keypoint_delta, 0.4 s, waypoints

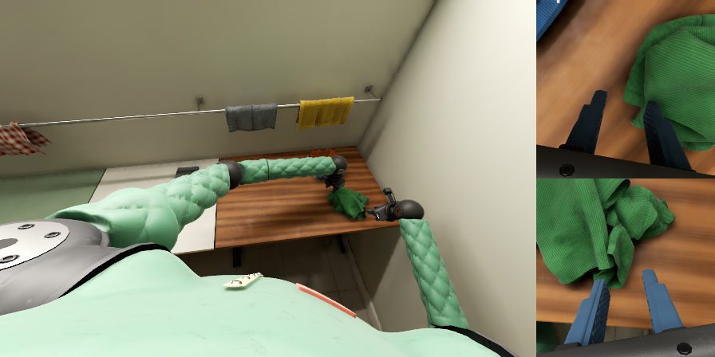R 510 799 389, -5 89 46, 91 -15 39, 33. L 346 843 542, 14 99 1, 56 -7 -83, 36. Base. Camera 895, 0 81 59, 100 0 0

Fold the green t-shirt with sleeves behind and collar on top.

R503531464499472545493479527 L504507499497500504502499496 B500500500
